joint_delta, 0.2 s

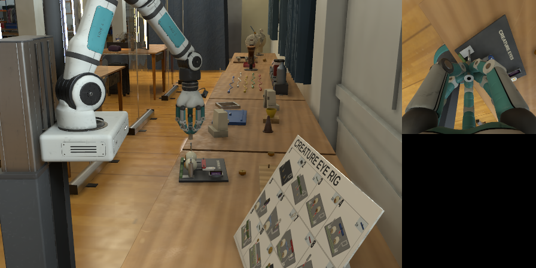R joints -41 14 124 0 41 129, 379 282 129, 0 1 -100, 3 -100 -1, 10, tips 0 -13 145, 13 -5 146, 8 10 145, -8 10 145, -12 -4 145. Torso joints 656. Base. Camera 401 -1312 551, 1 96 -26, 100 -1 0

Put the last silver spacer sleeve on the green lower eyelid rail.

R499511498500491501490t500509495i483507489m491488491r511487489l512503493
